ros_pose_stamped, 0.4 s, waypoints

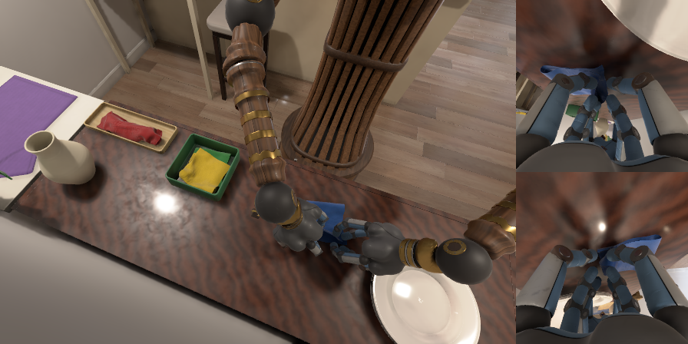R 823 -25 42, -15 38 -91, -72 59 36, 29, tips 0 -24 179, 25 0 179, 0 25 179, -24 0 179. L 809 72 42, -10 -57 -82, 58 64 -51, 31, tips 0 25 179, 25 0 179, 0 -25 178, -25 0 179. Base. Camera 1036 -112 745, -44 -15 -88, -35 93 2
right_pose: {position: {x: 0.8229, y: -0.0247, z: 0.0423}, orientation: {x: -0.401, y: 0.892, z: 0.207, w: 0.012}}
right_gripper: {position: 0.0295}
right_thumb: {thumb_x: 0.0000, thumb_y: -0.0244, thumb_z: 0.1792}
right_index: {index_x: 0.0249, index_y: -0.0002, index_z: 0.1788}
right_middle: {middle_x: 0.0001, middle_y: 0.0246, middle_z: 0.1787}
right_ring: {ring_x: -0.0243, ring_y: 0.0000, ring_z: 0.1785}
left_pose: {position: {x: 0.8087, y: 0.0716, z: 0.0417}, orientation: {x: 0.305, y: 0.903, z: -0.299, w: 0.046}}
left_gripper: {position: 0.0308}
left_thumb: {thumb_x: 0.0000, thumb_y: 0.0251, thumb_z: 0.1786}
left_index: {index_x: 0.0247, index_y: 0.0001, index_z: 0.1788}
left_middle: {middle_x: -0.0001, middle_y: -0.0253, middle_z: 0.1784}
left_ring: {ring_x: -0.0246, ring_y: 0.0000, ring_z: 0.1786}
base: {forward: 0.0000, left: 0.0000, turn_left: 0.000}

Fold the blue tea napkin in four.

right_pose: {position: {x: 0.8271, y: -0.0285, z: 0.0595}, orientation: {x: -0.405, y: 0.893, z: 0.193, w: 0.030}}
right_gripper: {position: 0.0300}
right_thumb: {thumb_x: 0.0000, thumb_y: -0.0255, thumb_z: 0.1792}
right_index: {index_x: 0.0247, index_y: 0.0003, index_z: 0.1787}
right_middle: {middle_x: 0.0002, middle_y: 0.0246, middle_z: 0.1784}
right_ring: {ring_x: -0.0254, ring_y: 0.0000, ring_z: 0.1786}
left_pose: {position: {x: 0.8160, y: 0.0798, z: 0.0679}, orientation: {x: 0.315, y: 0.901, z: -0.290, w: 0.067}}
left_thumb: {thumb_x: 0.0000, thumb_y: 0.0247, thumb_z: 0.1785}
left_index: {index_x: 0.0248, index_y: 0.0000, index_z: 0.1784}
left_middle: {middle_x: -0.0003, middle_y: -0.0256, middle_z: 0.1783}
left_ring: {ring_x: -0.0251, ring_y: -0.0003, ring_z: 0.1790}
